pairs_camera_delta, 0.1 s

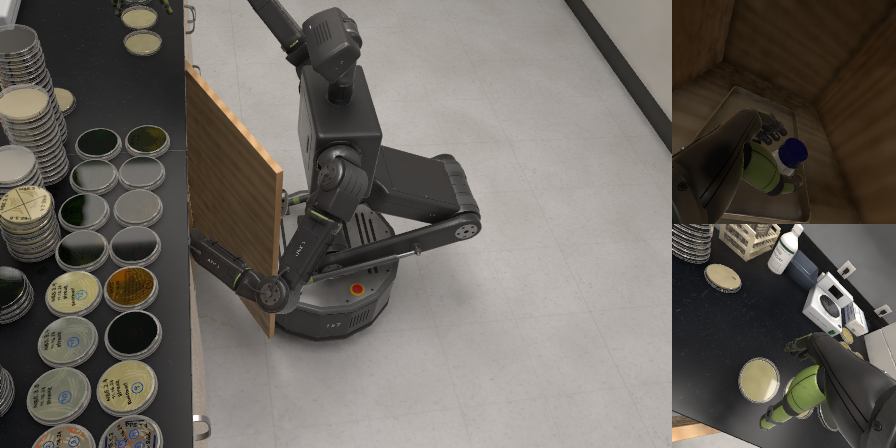R -462 -514 1471, -10 62 77, -98 6 -18, 96, tips 15 -12 123, 21 106 124, 4 106 125, -13 107 122, -28 104 102. L -567 -13 1716, -46 -39 80, 88 -30 36, 63, tips 15 -8 124, 21 -85 125, 4 -85 125, -12 -85 122, -27 -87 109. Camera 1886, 11 -62 -77

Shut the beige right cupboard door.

L: position x=+0 y=+0 z=-2 grip=-1 thumb thumb_x=+0 thumb_y=-1 thumb_z=+0 index index_x=+0 index_y=+0 index_z=+0 middle middle_x=+0 middle_y=+0 middle_z=+0 ring ring_x=+0 ring_y=+0 ring_z=+0 little little_x=+0 little_y=-1 little_z=+0
